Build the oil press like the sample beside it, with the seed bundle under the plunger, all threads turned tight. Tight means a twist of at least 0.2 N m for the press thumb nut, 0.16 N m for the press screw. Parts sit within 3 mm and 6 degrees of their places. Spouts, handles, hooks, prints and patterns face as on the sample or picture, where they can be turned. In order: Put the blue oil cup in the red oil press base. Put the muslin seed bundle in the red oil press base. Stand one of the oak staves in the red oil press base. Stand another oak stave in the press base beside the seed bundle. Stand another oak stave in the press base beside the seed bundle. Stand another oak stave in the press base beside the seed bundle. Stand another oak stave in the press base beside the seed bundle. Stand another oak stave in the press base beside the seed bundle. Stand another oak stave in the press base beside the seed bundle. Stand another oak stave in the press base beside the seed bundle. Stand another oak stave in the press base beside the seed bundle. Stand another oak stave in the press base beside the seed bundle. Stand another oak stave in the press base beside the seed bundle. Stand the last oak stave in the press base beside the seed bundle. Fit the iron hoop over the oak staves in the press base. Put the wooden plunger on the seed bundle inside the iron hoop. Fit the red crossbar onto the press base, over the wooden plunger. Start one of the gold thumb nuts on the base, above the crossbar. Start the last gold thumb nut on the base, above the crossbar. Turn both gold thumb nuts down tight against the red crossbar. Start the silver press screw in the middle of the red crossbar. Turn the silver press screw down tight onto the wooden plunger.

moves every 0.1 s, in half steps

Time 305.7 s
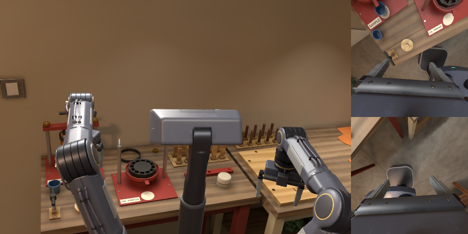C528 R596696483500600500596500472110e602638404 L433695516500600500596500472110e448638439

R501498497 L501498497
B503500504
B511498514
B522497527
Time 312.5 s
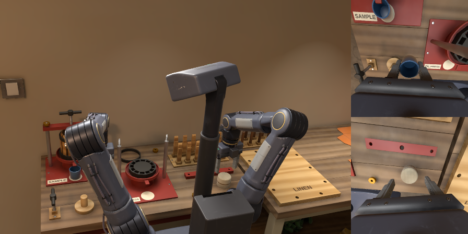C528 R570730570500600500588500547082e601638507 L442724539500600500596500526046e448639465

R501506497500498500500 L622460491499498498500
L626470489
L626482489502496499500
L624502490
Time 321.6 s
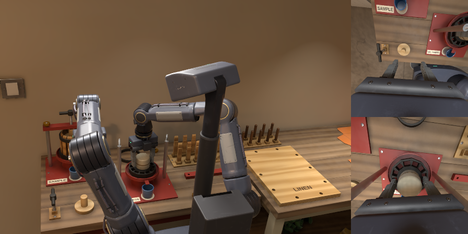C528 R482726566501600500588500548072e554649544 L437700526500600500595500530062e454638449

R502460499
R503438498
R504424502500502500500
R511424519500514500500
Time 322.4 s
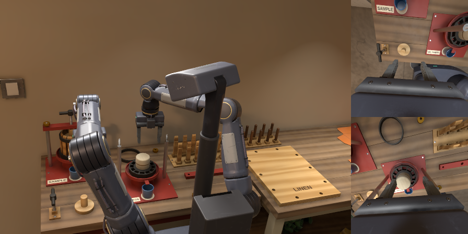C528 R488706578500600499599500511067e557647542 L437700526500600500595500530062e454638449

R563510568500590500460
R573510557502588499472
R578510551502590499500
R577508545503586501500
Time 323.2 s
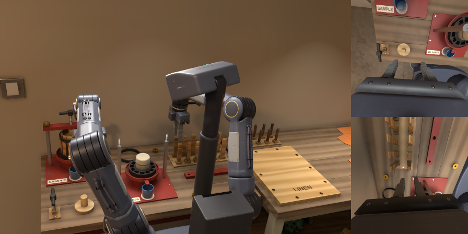C528 R519711601500600499537499407024e568645541 L437700526500600500595500530062e454638449

R520530511500516500500
R506520501
hold
hold
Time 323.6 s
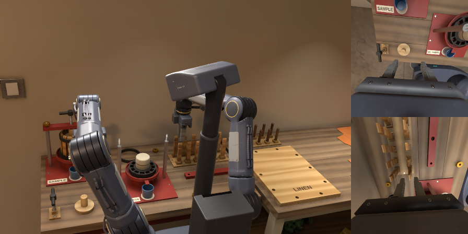C528 R521716603500600499530499405024e569645542 L437700526500600500595500530062e454638449

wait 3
R499498498
hold
R501500497
R501500497
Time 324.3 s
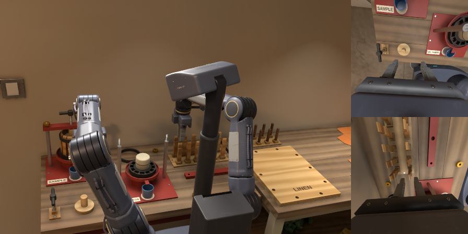C528 R521716603500600499530499405024e569645542 L437700526500600500595500530062e454638449

hold
hold
R503520498
R503542498
R503552498
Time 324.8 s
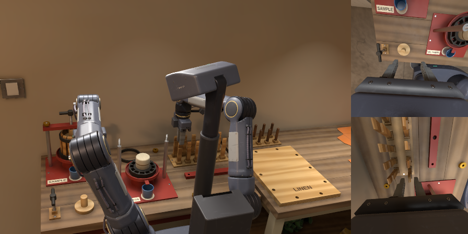C528 R521722603500600499530499405024e569646543 L437700526500600500595500530062e454638449

R502548499
R502526499
R501508497
R501498497503500501500
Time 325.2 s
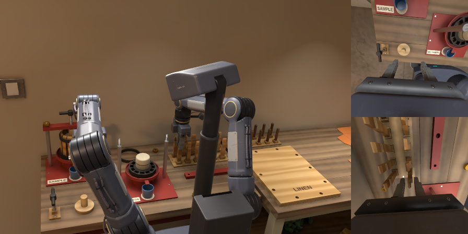C528 R521727603500600499530499405024e568647544 L437700526500600500595500530062e454638449

hold
hold
R502498499500500500476
hold
hold
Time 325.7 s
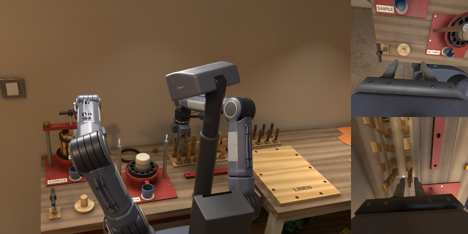C528 R521727603500600500530500405024e568646544 L437700526500600500595500530062e454638449

hold
R502500499
hold
R502496499
R502480499
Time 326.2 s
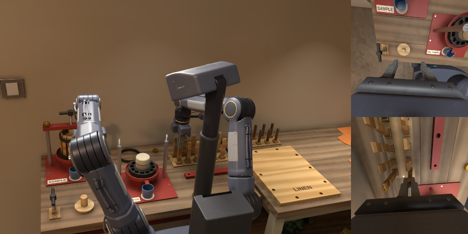C528 R521727603500600500530500405007e568646544 L437700526500600500595500530062e454638449

R501460497500498500500
R492450491500480500500
R480452485499458503500
R470462477499434503500
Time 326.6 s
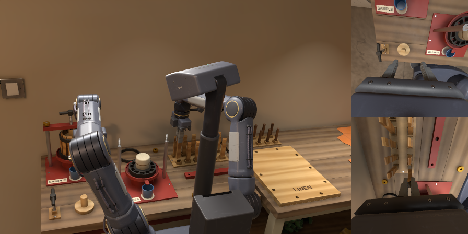C528 R520719602500600500540500408007e569645542 L437700526500600500595500530062e454638449

R464474472502416503500
R460478469502408503500e506504505
R461480471502406503500
R462480473502408503500
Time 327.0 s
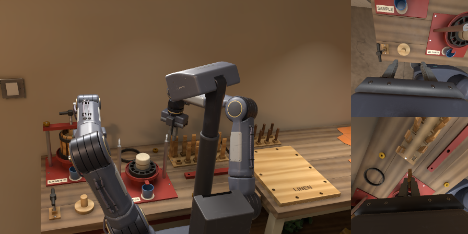C528 R511712595497600500590503457007e570646542 L437700526500600500595500530062e454638449

R461480471502408503500
R460480469503408505500
R462482470503408505500
R462480470505406504500
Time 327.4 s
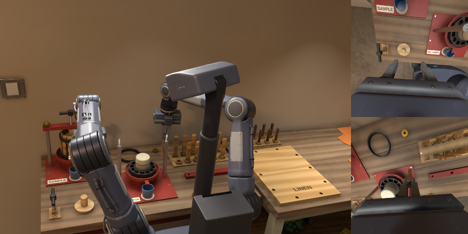C528 R502708589494600500597506524007e569646544 L437700526500600500595500530062e454638449

R461480471505406504500
R460480469508408504500
R461480471508408504500
R461478471508408504500
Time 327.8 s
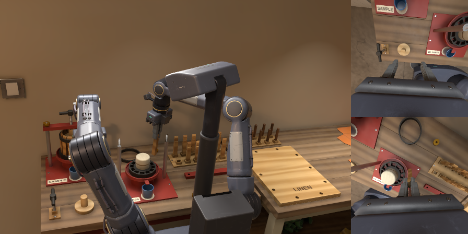C528 R493704583491600500558505581007e566648545 L437700526500600500595500530062e454638449

R464482472508410504500
R462492470508418504500e485514517
R468504474507434503500
R480522485504462502500
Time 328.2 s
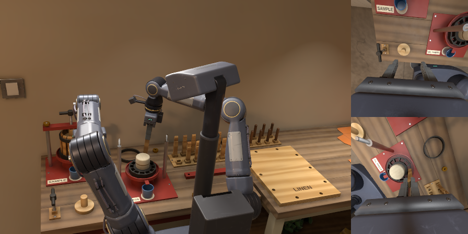C528 R485703577489599499502501600007e563650548 L437700526500600500595500530062e454638449

R492532491501488502500
R499524496
hold
R503500501500500500500
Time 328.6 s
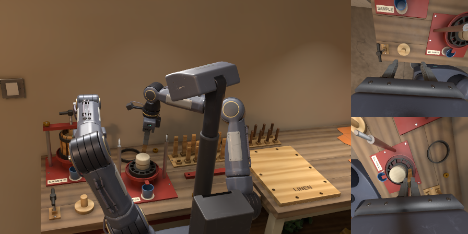C528 R483708576489599499496500600007e563651549 L437700526500600500595500530062e454638449

hold
hold
R502502499
R502508499502500499500
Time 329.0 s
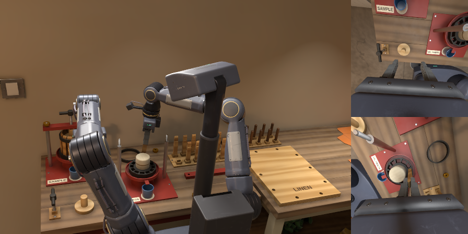C528 R483708577489599499496500600007e563651549 L437700526500600500595500530062e454638449

R504506499
R506502498
R509500499
R509500499
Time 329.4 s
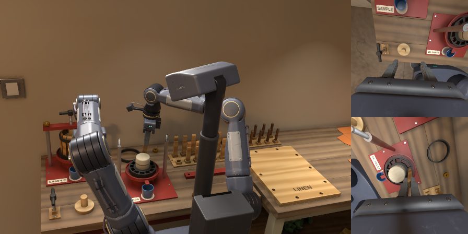C528 R484709577489599500496500600007e564651549 L437700526500600500595500530062e454638449

R503504498501500494500
R496508498501500487500
R492512498500500486500
R492514498499500488500
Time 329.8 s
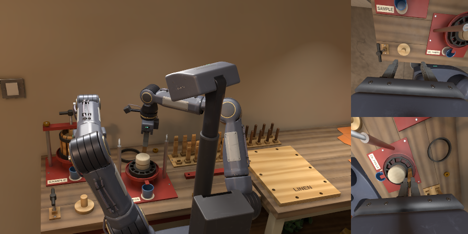C528 R483710577494600500496500600007e559652550 L437700525500600500595500530062e454638449

R493514497502500492500 L503498498
R493512497501500494500
R496508498
hold
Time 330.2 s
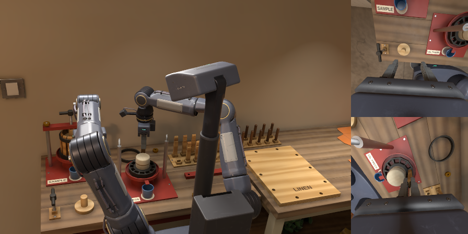C528 R481713577501600500496500600007e555654551 L437700525500600500596500530062e454638449

hold
R500500500500500500510
hold
hold
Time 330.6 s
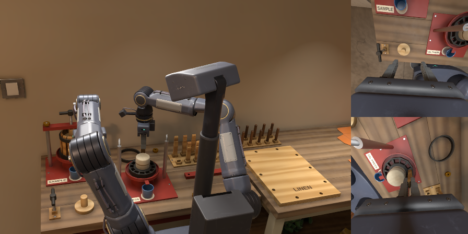C528 R481713577501600500496500600010e554654551 L437700525500600500595500530062e454638449

hold
hold
R502498496
R502488496
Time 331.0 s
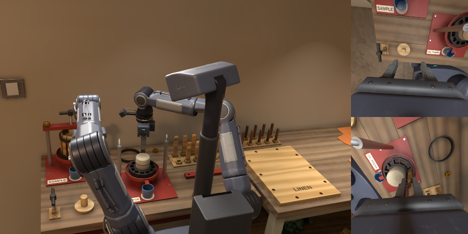C528 R481713576501600500496500600017e555654551 L437700525500600500595500530062e454638449

R502470499
R504450502501502502500
R511434509501506502500
R521442520500526500507
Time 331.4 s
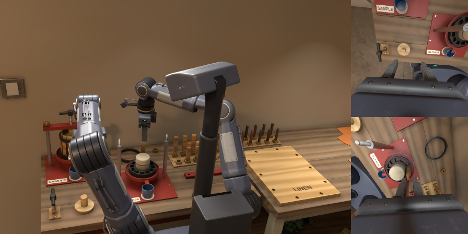C528 R482704578500600500498500600017e555653549 L437700525500600500595500530062e454638449

R530470530500560500500
R538492537500584500500
R540502541500594500500
R540506541500592500500
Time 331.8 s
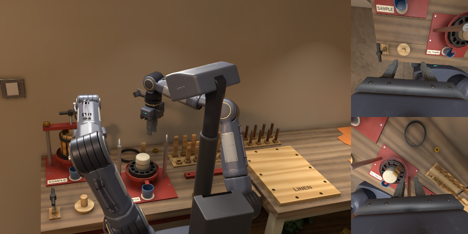C528 R489700585500600500551500586024e557651548 L437700525500600500595500530062e454638449

R540508541500592500500
R540508541500594500500
R538508542503592501500e512502507
R538508542503592501500
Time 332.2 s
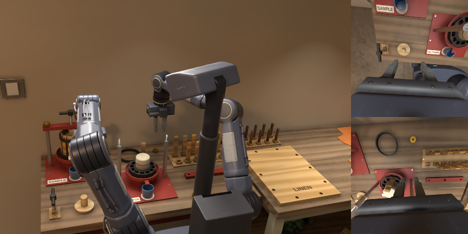C528 R497702595500600500594500534024e559651548 L437700525500600500595500530062e454638449

R540508541500594500500
R539506539500592500500
R537506540500592500500
R537508540500592500500
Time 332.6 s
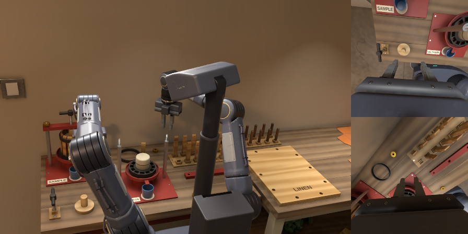C528 R505704604500600500594500465024e560651549 L437700525500600500595500530062e454639449

R539510539500592500500
R539514539500594500500
R535520537503592501500
R530532533503576501500
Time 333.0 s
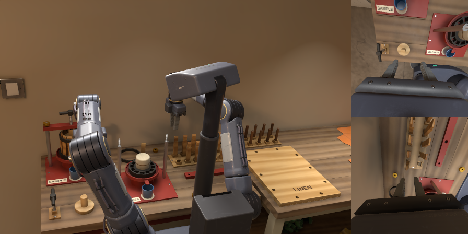C528 R513708613500600500549500413024e560652550 L437700525500600500595500530062e454639449

R526544524500544500500
R518554516500518500500
R511560509
R507558503
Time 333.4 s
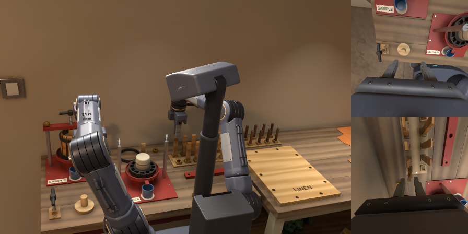C528 R517721617500600500530500405024e561654552 L437700525500600500595500530062e454639449

R502550499
R501534497500500500500
hold
hold
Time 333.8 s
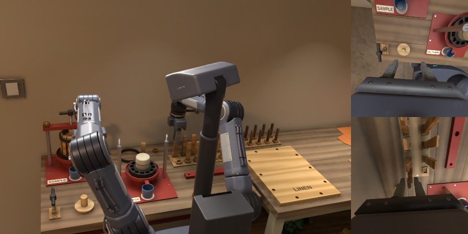C528 R517727617500600500530500405024e561655553 L437700525500600500595500530062e455639449

R502498499
hold
R502498499500500500476
hold
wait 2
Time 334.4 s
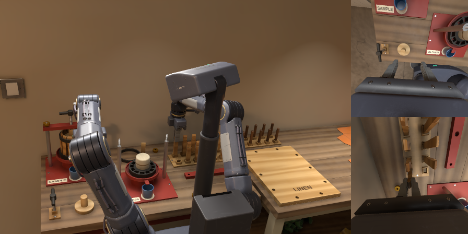C528 R517727617500600500530500405009e561655553 L437700525500600500595500530062e454639449

hold
hold
R501490497
R501472497
R497456492501490502500
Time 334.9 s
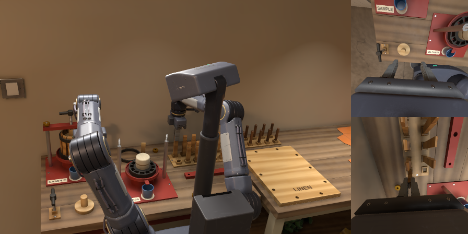C528 R517725617500600500530500405007e561655553 L437700525500600500595500530062e454639449

R488448479501472502500
R479450466501448502500e513486487
R472464452501428502500
R468476447502416503500
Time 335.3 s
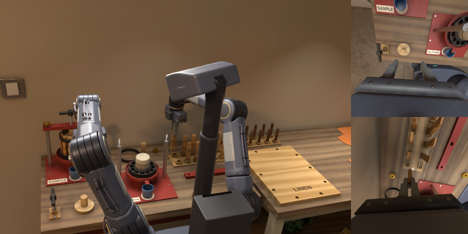C528 R513715610499600501561501421007e563651550 L437700525500600500595500530062e455638449

R466476443504412502500
R467476445504414502500
R466478446504412502500
R466476446507412503500
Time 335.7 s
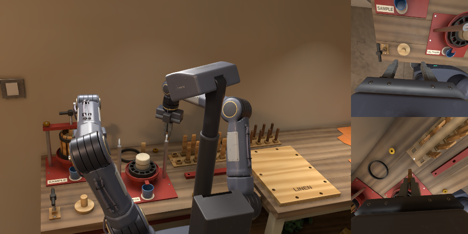C528 R506711600496600502595504468007e566648546 L437700525500600500595500530062e454638449

R467476445507414503500
R467476445506414501500
R468478447507414500500
R468478447507414500500
